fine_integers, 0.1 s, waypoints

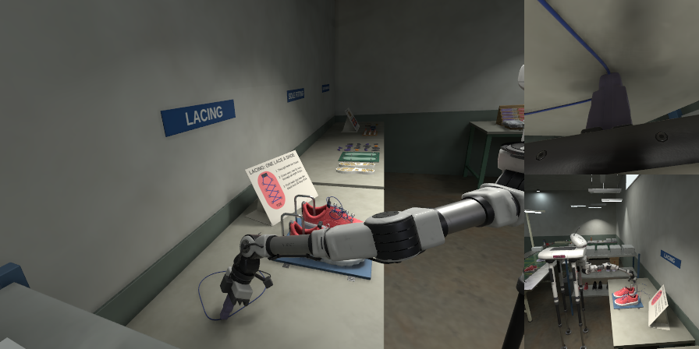R 950 253 18, 35 35 -87, -71 71 0, 0. Base. Camera 564 745 639, 40 -86 -32, -92 -39 -9
95043,25312,1798,-10090,24450,2720,0,0,0,0

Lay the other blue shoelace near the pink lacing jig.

94395,24829,6393,-6712,25936,3243,49,4,-105,0
